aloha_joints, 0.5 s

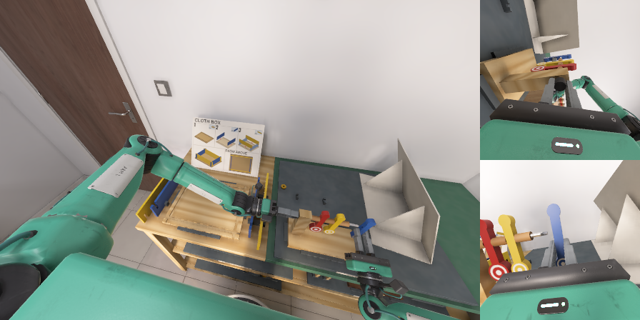R joints 38 67 -105 115 -80 -87 -46, 463 -350 141, 97 3 25, 3 -100 -1, 16. L joints 78 24 -123 102 -116 -32 74, 462 -111 173, 1 -100 -3, -31 -3 95, 22. Torso joints 724. Base. Camera 136 16 720, 71 16 -68, 22 -98 0
[1.353, 0.426, -2.155, 1.782, -2.017, -0.565, 1.293, 0.20, 0.665, 1.169, -1.833, 2.002, -1.401, -1.513, -0.795, 0.15, 0.724, 0.000, 0.000, 0.000]

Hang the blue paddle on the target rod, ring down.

[1.351, 0.427, -2.154, 1.782, -2.018, -0.569, 1.293, 0.00, 0.658, 1.143, -1.826, 2.010, -1.396, -1.520, -0.828, 0.00, 0.724, 0.000, 0.000, 0.000]
